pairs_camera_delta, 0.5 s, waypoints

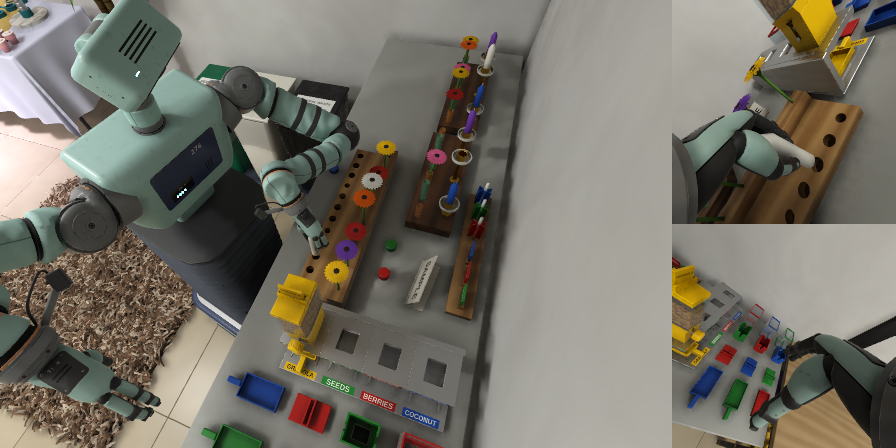R -288 220 488, 9 49 87, 82 45 -34, 81, tips 13 -10 103, 18 89 104, 3 90 105. L -58 52 930, 7 54 84, -75 -52 41, 14, tips 12 -27 104, 18 -54 105, 3 -51 104. Base. Camera 898, -7 -54 -84

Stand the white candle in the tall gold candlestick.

R: position x=+0 y=+0 z=+0 thumb thumb_x=+0 thumb_y=+0 thumb_z=+0 index index_x=+0 index_y=+0 index_z=+0 | L: position x=+49 y=-96 z=-88 rotation rx=+0.0 ry=-1.0 rz=-0.9 grip=-14 thumb thumb_x=+2 thumb_y=-12 thumb_z=-3 index index_x=-1 index_y=+10 index_z=-3 middle middle_x=+0 middle_y=+0 middle_z=+0 | base forward=+0 left=+0 turn_left=+0.0
